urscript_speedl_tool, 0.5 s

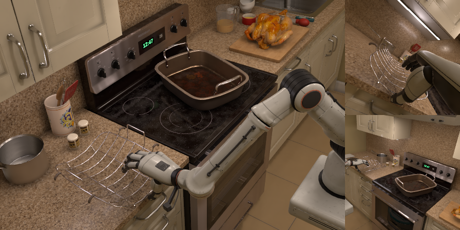R -174 1067 1045, -44 82 36, -64 -57 52, 112, tips 22 2 177, 30 136 178, 6 136 178, -18 137 173, -39 137 151. Camera 1126, -3 59 80, 100 5 0

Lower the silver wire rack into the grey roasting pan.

speedl(in_tool([-0.004, 0.082, -0.010, 0.42, 0.02, -0.01]), a=5)
rq_move(37)
set_thumb([0.001, -0.008, -0.001])
set_index([0.000, 0.000, 0.000])
set_middle([0.000, 0.000, 0.000])
set_ring([0.000, 0.000, 0.000])
set_little([0.000, 0.000, 0.000])
